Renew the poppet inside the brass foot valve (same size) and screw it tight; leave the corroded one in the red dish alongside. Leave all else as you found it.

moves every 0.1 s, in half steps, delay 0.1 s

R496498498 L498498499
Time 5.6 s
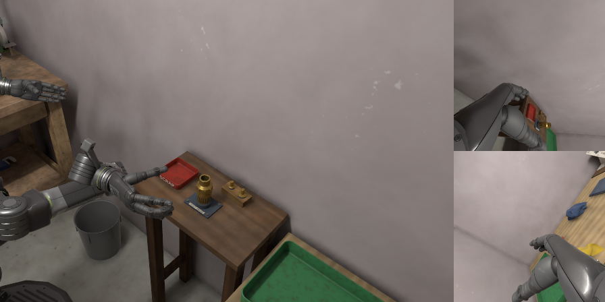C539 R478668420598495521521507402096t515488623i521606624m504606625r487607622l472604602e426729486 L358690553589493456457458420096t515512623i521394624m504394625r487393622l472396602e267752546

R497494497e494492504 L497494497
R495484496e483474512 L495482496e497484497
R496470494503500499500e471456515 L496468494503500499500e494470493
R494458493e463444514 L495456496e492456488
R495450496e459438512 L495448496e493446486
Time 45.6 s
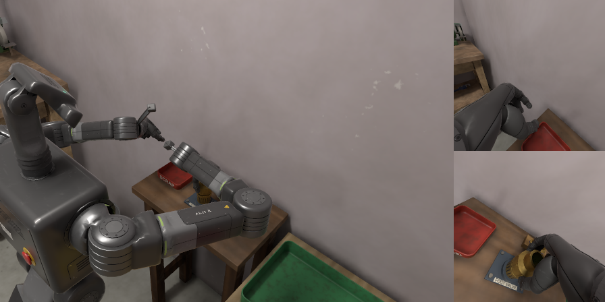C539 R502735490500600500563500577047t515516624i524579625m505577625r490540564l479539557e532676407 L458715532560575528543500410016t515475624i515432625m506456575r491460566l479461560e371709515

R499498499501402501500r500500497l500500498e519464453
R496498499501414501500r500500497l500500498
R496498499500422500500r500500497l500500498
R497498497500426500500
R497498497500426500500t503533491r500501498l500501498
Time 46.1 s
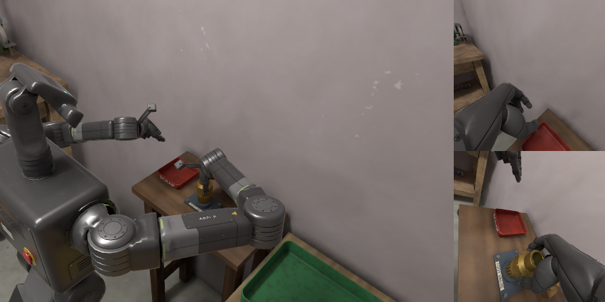C539 R502735491500600500486500599046t514516624i523579625m505577625r491540559l479540554e537669397 L458716532559575528543500410016t515475624i515432625m506456575r491460566l479461560e371709515

R497498497500426500500t503532492i498480497m501485496e493542513
R494498497500418500500e487568523
R496498496500412500500t503530492i499481496r499501499l500501499e477574539
R496498496500402500500t503529493i499482497m501486497
R495498493500392500500t504528493r499501499l500501499
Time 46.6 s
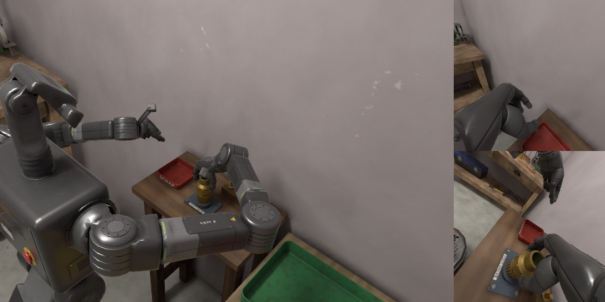C539 R502735491500600500427500568046t514516624i524578626m506577625r490541557l479541552e534679401 L458716532559575529543500410016t515475624i515432625m506456575r491460566l479461560e371709515

R495498493499394499500t502515498i499491499m500493499
R495498493499408499500t501500500i499500500m499500500r501500501l500499500
R498498493499432499500t501500500i499502500m500501500r501499501
R498498493499460499500t501500500i500503500m500502500
R500498494500498497500t501500500i500503500m500503500e500492503
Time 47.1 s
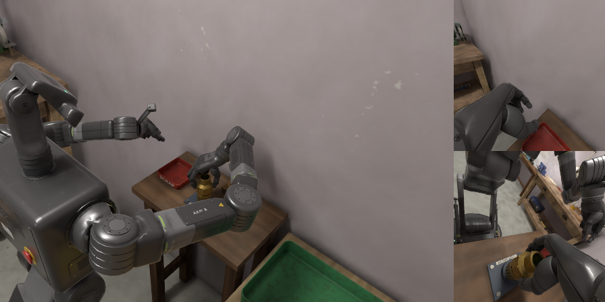C539 R501735491499600501400499495050t512513624i523579626m505577625r491541557l478541551e524682419 L458716532560575528543500410016t515475624i515432625m506456575r491460566l479461560e371709515

R501498496500542497500t501499500i500503500m500503500e525496464
R504498496499578499500t502494500i500507500m501508500r500499502l501499503
R504500496499604499500t504494500i500505500m501506500r499499506
R503498497500608500500i500502500m501503500l501499506e545492411
R500498497503602500500t501500500r500500504e538470424
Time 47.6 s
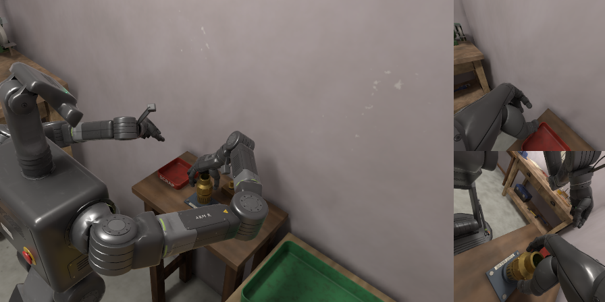C539 R502735491500600500406500534063t514507624i524586626m506585625r491540560l479540553e530682409 L458715532560575528543500410016t515475624i515432625m506456575r491460566l479461560e371709515

R500500497501594499500t500502500r500500504
R499498499500586500500r500500504l500500502
R500496500501578501500r500501504l500500502e512460475
R499496499503574500500t500501500r500501503
R500498497501576499500
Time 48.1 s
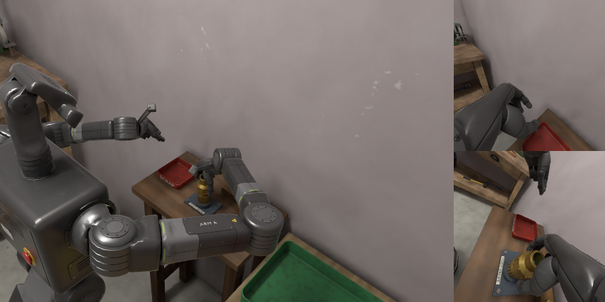C539 R502735491500600499458501591063t515507624i523585626m506585625r490540567l479539559e536675396 L458715532559575529543500410016t515475624i515432625m506456575r491460566l479461560e371709515

R497498497500578500500r500500499
R499496501501582501500
R499498501503592500500e486516539
R500498500501606499500
R500498500500616500500r500500499
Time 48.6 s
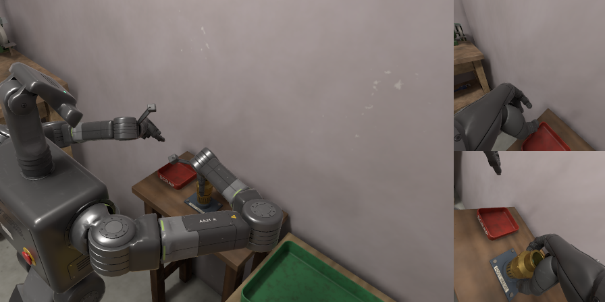C539 R502735491500600500527500596062t515508624i523585626m506585625r490541567l479539559e536674399 L458716532559575529543500410016t515475624i515432625m506456575r491460566l479461560e371709515

R500496500500620500500e455520589
R500498497499608499500
R498498496499586499500t500501500m500499500
R498500496499558499500t500507500i500495500m500493500
R500498497500532500500t500512500i500489500m500488500
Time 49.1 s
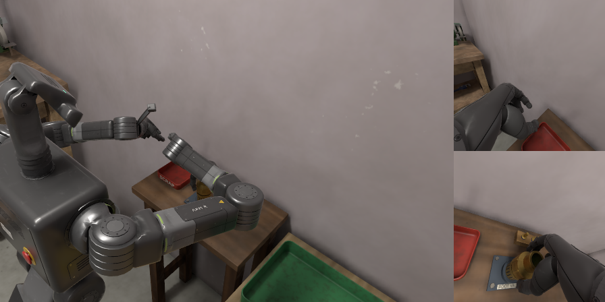C539 R502735491500600501593500536062t515508624i523585626m506585625r490541566l479539559e526679418 L458716532559575528543500410016t515475624i515432625m506456575r491460566l479461560e371709515

R500498497500514500500t500512500i500489500m500489500
Rt500501500i500500499m500499500
Rt501515498i499496499m500494498r500500498l500500499
Rt502528494i499489498m499487495r500500497l500500497
R500498497t503535491i499484497m499483494l501500497
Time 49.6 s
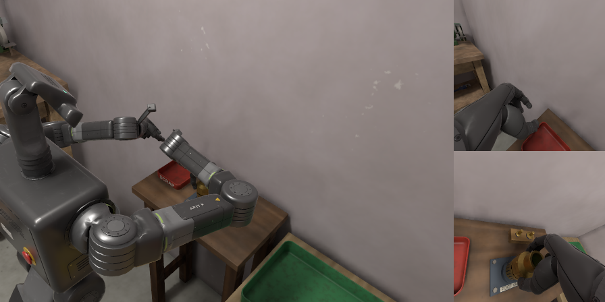C539 R502735491500600501598500522050t515514624i523580625m507578626r490541565l479539559e524681421 L458716532559575528543500410016t515475624i515432625m506456575r491460566l479461560e371709515

R501498499500492500500r500500497e506488497
R501498499500462500500t503535491i499481497m499481495r500500497l501501498
R503496497500430500500i499483497l500500498
R503496497500402500500t503535490r500500497l500500498
R500498497500388500500i498483497m500483495l500500498e548478413
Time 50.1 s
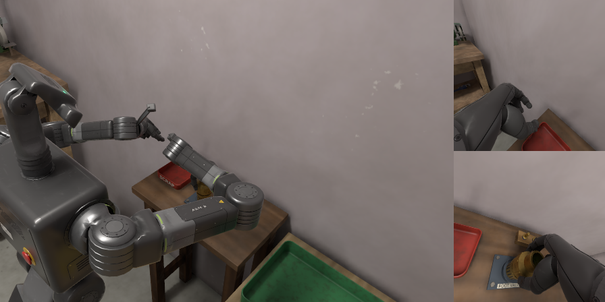C539 R502735491500600500586500552047t516515625i524578625m506577625r490540561l479539555e527678416 L458716532560575528543500410016t515475624i515432625m506456575r491460566l479461560e371709515

R500498497500382500500t501535490m500484495r500501497l500501498
R498498496500386500500e531472428
R498498496501398501500t500534491r500501498l500501498e522466447
R498498496501414501500
R498498496501420501500t500532491r499501498l500501499
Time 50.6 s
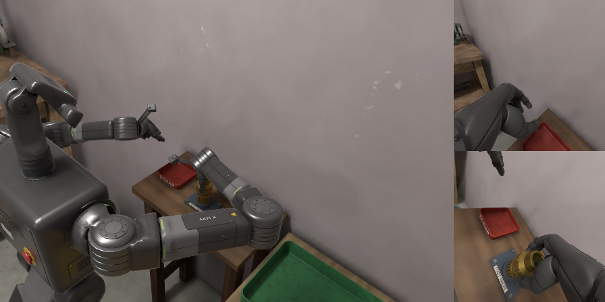C539 R502735491500600500508500600048t517516624i524580625m506577625r490541557l479541552e536672398 L458716532559575528543500410016t515475624i515432625m506456575r491460566l479461560e371709515

R498498496500424500500
R498498496500426500500
R498498496500428500500
R497498497499420501500e488560519
R498498496499414501500e479578535
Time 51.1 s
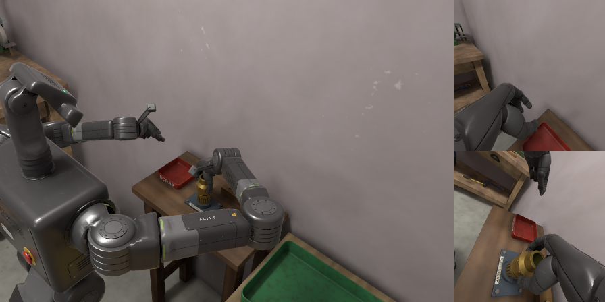C539 R502734491501600500447500585048t516516624i524580625m506577625r490542556l478541551e536671397 L458716532559575528543500410016t515475624i515432625m506456575r491460566l479461560e371709515

R498498496499404501500t500531492i499483497m500484495r500501500
R498498496500394500500
R498498496500392500500t500519497i499489499m500490498
R498498496500406500500t501503500i499498500m500498500r500499500
R498496496500428500500t501499500i500501500m500501500
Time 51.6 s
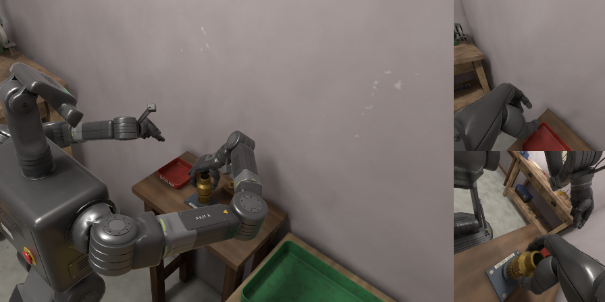C539 R502734491500600500401500515048t515515624i524579625m506577625r490543556l478541551e529683412 L458716532559575529543500410016t515475624i515432625m506456575r491460566l479461560e371709515

R500498494500456500500t501499500i500502500
R500498494500490500500t500499500i500502500m500502500
R500498497500534497500t500499500i500503500m500503500e520496472
R500498497500572497500t500493500i500507500m500507500r500499502l500499501
R501498496500598500500i500505500m500506500l501497503
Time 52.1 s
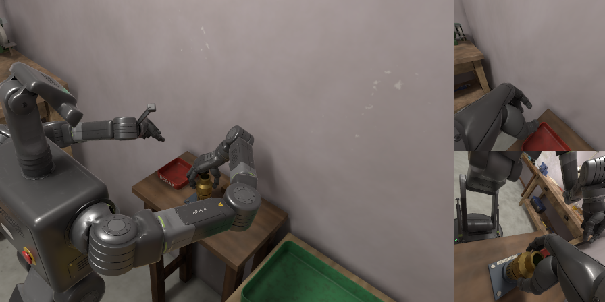C539 R502734491501600500400501505055t515511625i524583625m506581626r490542556l478541551e525682418 L458716532560575528543500410016t515475624i515432625m506456575r491460566l479461560e371709515

R501498499501610501500t500496500i500502500r500499506l501498505e546498409
R501498499501606501500t499500500i500499500
R499498499501598501500t500502500
R499496499501590501500i500499500r500500502l500500502
R497496500503584500500t500501500r500500503
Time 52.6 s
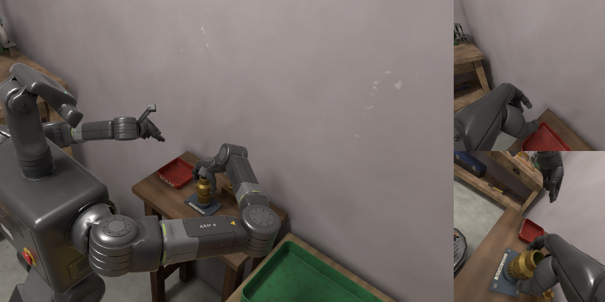C539 R502735491500600499440501580063t515507625i524586625m506586625r490540563l479539556e535680399 L458715532559575529543500410016t515475624i515432625m506456575r491460566l479461560e371709515

R499498499501582501500l500500502
R499498499501584501500r500500502
R499498499500588500500l500500502
R497498500500592500500r500500501
R500496500500602500500
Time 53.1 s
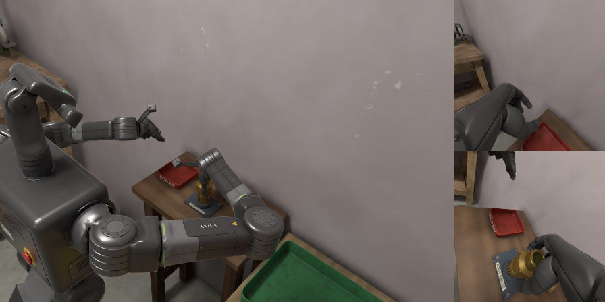C539 R502734490500600500509500600063t515508625i524586625m506586625r490540566l478539559e536678395 L458715532559575529543500410016t515475624i515432625m506456575r491460566l479461560e371709515

R500496500501612499500l501500500
R500498500501618499500
R499498499500616500500e452526587
R500498497499600499500
R500498497499578499500t500503500i500497500m501497500
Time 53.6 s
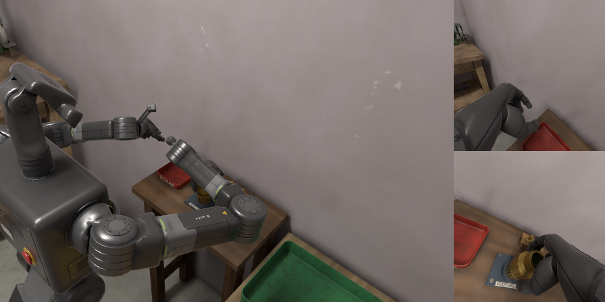C539 R502734491499600501586500550063t515508625i524586625m506586625r490540566l479539559e529684411 L458716532559575529543500410016t515475624i515432625m506456575r491460566l479461560e371709515

R500500497499550499500t500508500i500491500m501491500e473502541
R500498497499518499500t500511500i500488500m500488500e494480519
R501496496500474500500t500501500i500493500m500493500e518466487
R500496497499434501500t501510499i499498500m500499499r500500499l500500499
R500496497499404501500t501523496i499494499m500493497r500500497l500500498
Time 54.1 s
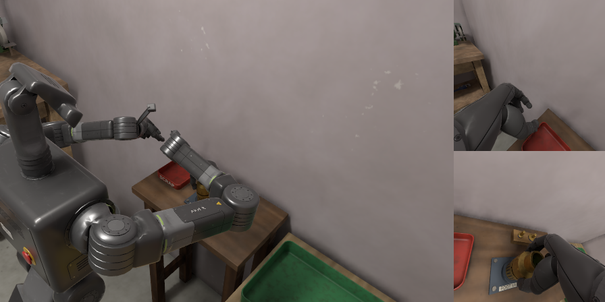C539 R502734491500600501593500536052t516511625i524578626m506578626r490540566l479539559e524683419 L458716532560575528543500410016t515475624i515432625m506456575r491460566l479461560e371709515

R500496497500390500500t501536491i499487497m500487495l501500497
R500494497500382500500t501533492i499486497r500500497
R501494499501384501500t501535491i499481496m500482495r500500497l501501497
R500492500501392501500r500500497
R499492499501406501500r500500497l500500498
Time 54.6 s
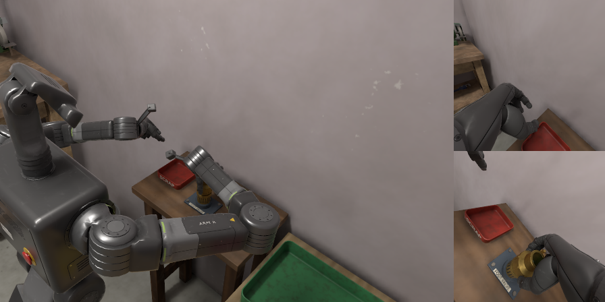C539 R502734491500600499525501597049t516515624i524579625m507578625r490540562l479539555e535679400 L458716532559575528543500410016t515475624i515432625m506456575r491460566l479461560e371709515

R499492499503414500500r500500497l500500498e508478483
R499492499501418501500e504486493
R499492499501420501500
R499492499501420501500m499481495r500501498l500501498
R497492500501416501500e484540532
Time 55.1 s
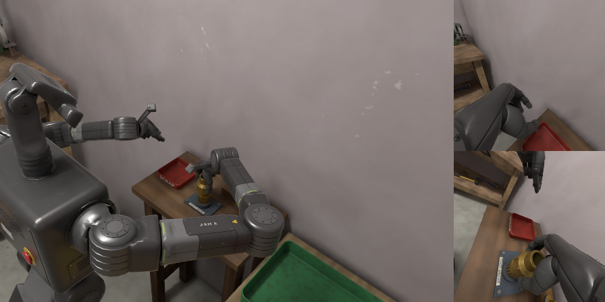C539 R502734491500600500454500589049t515515624i525578625m507579625r490540559l479540553e536676396 L458716532559575529543500410016t515475624i515432625m506456575r491460566l479461560e371709515

R497492497501412501500e476550543
R497496497500404500500r499501499l500501499
R497494497501394499500
R497494497501396499500
R497494497500410500500t504535491i497482497m499482495r500502499
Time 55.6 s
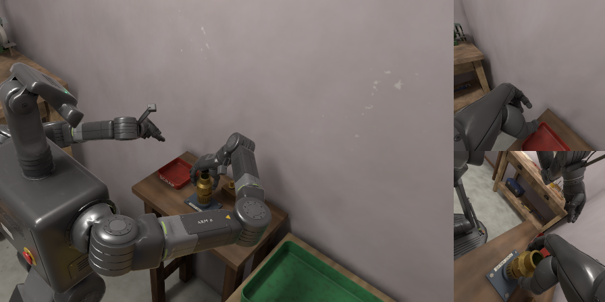C539 R502733490500600500403500526049t514514624i525578625m506578625r490542557l478541551e530684408 L458716532559575529543500410016t515475624i515432625m506456575r491460566l479461560e371709515

R497494497500438500500
R497496497499464499500
R500496497500484497500
Rt502534491m500483495
hold
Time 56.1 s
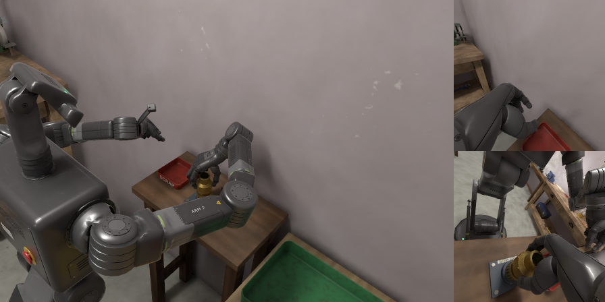C539 R502733491500600500401500487049t516514625i523578626m506578625r490543556l478542551e523683421 L458716532559575528543500410016t515475624i515432625m506456575r491460566l479461560e371709515

hold
R500478497e504482498 L513498482499504501500
R500456497 L530498465499508504500
R503432494500502500500 L551500441499514504500
R508426488500504500500 L564500428499518504500e569506490
R527440468500516500500t501533491i499483496m500484495 L575500416499522504500e580502487
